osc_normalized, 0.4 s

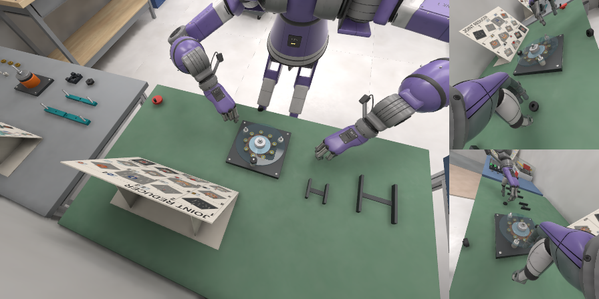R 441 -139 91, -12 8 -99, 57 82 0, 38, tips 15 8 125, 15 79 126, 6 43 75, -10 40 66. L 460 225 44, 0 0 -100, -64 77 0, 35, tips 15 -22 124, 24 -72 125, 6 -71 125, -10 -40 66. Base. Camera 877 59 696, -42 -24 -88, -36 93 -8

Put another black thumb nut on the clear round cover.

[-0.166, 0.119, -0.014, 0.083, 0.169, 0.338, 0.43, 0.000, 0.013, -0.003, 0.000, -0.032, -0.003, 0.000, 0.000, 0.000, 0.000, 0.000, 0.000, 0.000, 0.000, 0.000, 0.000, 0.000, 0.000, 0.27, 0.000, 0.000, 0.000, 0.000, 0.000, 0.000, 0.000, 0.000, 0.000, 0.000, 0.000, 0.000, 0.000, 0.000, 0.000]
